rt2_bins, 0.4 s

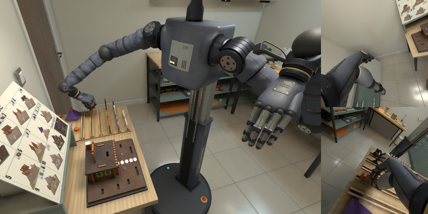R 366 -542 72, -8 -16 -98, -91 41 0, 8, tips 15 36 125, 24 58 126, 6 58 126, -10 40 66, -22 39 59. L 288 426 448, 0 0 -100, -100 0 0, 96, tips 15 12 123, 21 -106 124, 4 -106 125, -13 -107 122, -28 -104 102. Base. Camera 720 514 731, -58 -61 -54, -73 68 3

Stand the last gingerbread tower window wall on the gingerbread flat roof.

0 128 128 123 128 128 128 255 128 133 126 128 125 127 128 126 127 128 128 128 128 128 128 128 128 128 128 128 128 0 128 128 128 128 128 128 128 128 128 128 128 128 128 128 128 128 128 128
